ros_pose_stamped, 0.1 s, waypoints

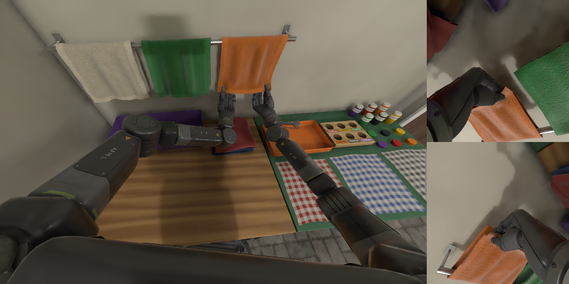R 683 -171 1041, 62 19 76, 73 23 -65, 0, tips 16 37 125, 22 51 126, 5 52 126, -13 47 122, -28 49 110. L 649 11 1041, 64 2 77, -77 -2 64, 0, tips 17 -39 126, 23 -53 126, 7 -50 127, -12 -47 122, -28 -49 109. Base. Head 5 52. Camera 75 5 1420, 60 5 -80, 9 -100 0
right_pose: {position: {x: 0.6835, y: -0.1712, z: 1.0405}, orientation: {x: -0.276, y: 0.205, z: -0.554, w: 0.758}}
right_gripper: {position: 0.0000}
right_thumb: {thumb_x: 0.0158, thumb_y: 0.0368, thumb_z: 0.1251}
right_index: {index_x: 0.0216, index_y: 0.0508, index_z: 0.1258}
right_middle: {middle_x: 0.0052, middle_y: 0.0524, middle_z: 0.1258}
right_ring: {ring_x: -0.0128, ring_y: 0.0468, ring_z: 0.1220}
right_little: {little_x: -0.0278, little_y: 0.0486, little_z: 0.1095}
left_pose: {position: {x: 0.6488, y: 0.0112, z: 1.0412}, orientation: {x: 0.239, y: 0.244, z: 0.673, w: 0.656}}
left_gripper: {position: 0.0000}
left_thumb: {thumb_x: 0.0174, thumb_y: -0.0394, thumb_z: 0.1261}
left_index: {index_x: 0.0227, index_y: -0.0529, index_z: 0.1265}
left_middle: {middle_x: 0.0067, middle_y: -0.0503, middle_z: 0.1267}
left_ring: {ring_x: -0.0124, ring_y: -0.0473, ring_z: 0.1218}
left_little: {little_x: -0.0277, little_y: -0.0489, little_z: 0.1094}
base: {forward: 0.0000, left: 0.0000, turn_left: 0.000}
head: {pan: 0.087, tilt: 0.906}

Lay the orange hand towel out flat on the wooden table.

right_pose: {position: {x: 0.6626, y: -0.1758, z: 1.0449}, orientation: {x: -0.276, y: 0.205, z: -0.554, w: 0.758}}
right_thumb: {thumb_x: 0.0198, thumb_y: 0.0749, thumb_z: 0.1053}
right_index: {index_x: 0.0190, index_y: 0.0304, index_z: 0.1156}
right_middle: {middle_x: 0.0048, middle_y: 0.0415, middle_z: 0.1197}
right_ring: {ring_x: -0.0128, ring_y: 0.0472, ring_z: 0.1219}
right_little: {little_x: -0.0278, little_y: 0.0490, little_z: 0.1091}
left_pose: {position: {x: 0.6260, y: 0.0077, z: 1.0461}, orientation: {x: 0.240, y: 0.247, z: 0.672, w: 0.656}}
left_thumb: {thumb_x: 0.0199, thumb_y: -0.0799, thumb_z: 0.1053}
left_index: {index_x: 0.0185, index_y: -0.0309, index_z: 0.1164}
left_middle: {middle_x: 0.0048, middle_y: -0.0380, middle_z: 0.1196}
left_ring: {ring_x: -0.0124, ring_y: -0.0475, ring_z: 0.1217}
left_little: {little_x: -0.0273, little_y: -0.0491, little_z: 0.1093}
base: {forward: 0.0002, left: 0.0001, turn_left: 0.000}
head: {pan: 0.095, tilt: 0.889}
